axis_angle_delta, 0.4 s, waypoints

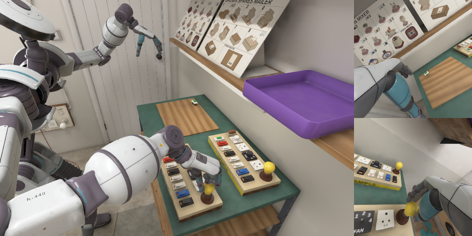R 661 -497 130, 11 -6 -99, 86 -49 12, 8, tips 1 38 153, 43 78 155, 8 56 87. L 610 330 412, 0 0 -100, -100 0 0, 119, tips 22 14 152, 30 -130 154, 6 -130 154. Base. Camera 431 -898 727, 23 80 -55, 96 -29 -2

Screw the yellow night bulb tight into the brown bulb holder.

right position: 0.0 0.0 0.0; gripper: 0.9; thumb: 1.8 -0.1 -0.1; index: -1.4 0.1 -0.2; middle: 0.0 0.0 -0.1
left position: 0.0 0.0 0.0
base: 0.0 0.0 0.0
